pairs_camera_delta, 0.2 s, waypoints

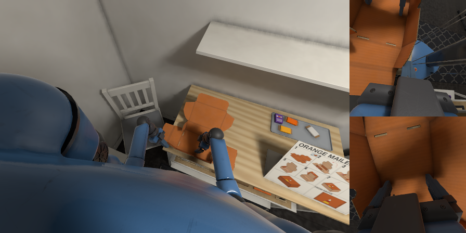R 162 183 911, -22 40 89, 39 -80 45, 93. L -54 185 886, 54 68 49, -39 72 -57, 0. Base. Camera 900, 0 -49 -87

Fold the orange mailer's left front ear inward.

R: position x=+0 y=+7 z=+10 rotation rx=-0.1 ry=-0.2 rz=+0.1 grip=+1 | L: position x=+28 y=-33 z=+6 rotation rx=+6.3 ry=+1.3 rz=-0.7 grip=+1 | base forward=+0 left=+0 turn_left=+0.0
